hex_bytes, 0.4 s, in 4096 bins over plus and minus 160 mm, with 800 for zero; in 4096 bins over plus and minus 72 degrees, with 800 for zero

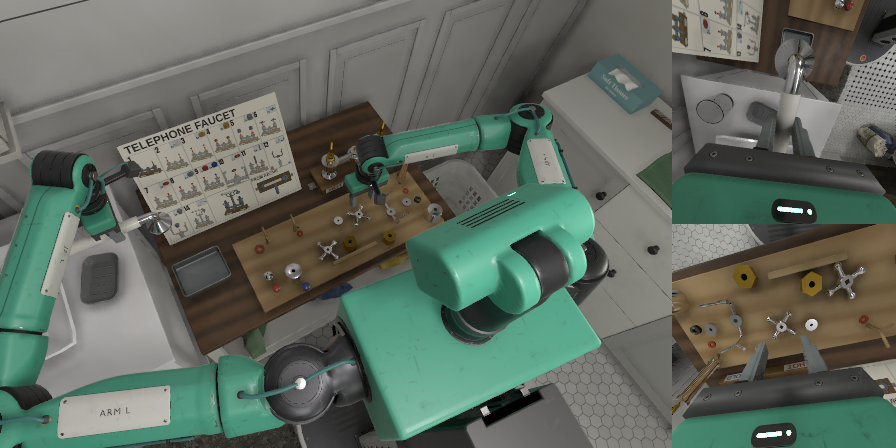R 140 1009 613, 0 100 0, -90 0 -44, 49. L -405 798 387, 0 100 0, 49 0 -87, 23. Base. Camera 1141, 6 88 46, 100 -7 0

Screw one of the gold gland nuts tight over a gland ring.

AE0AA19AA8008008008DE800800800800800800FFF800800800
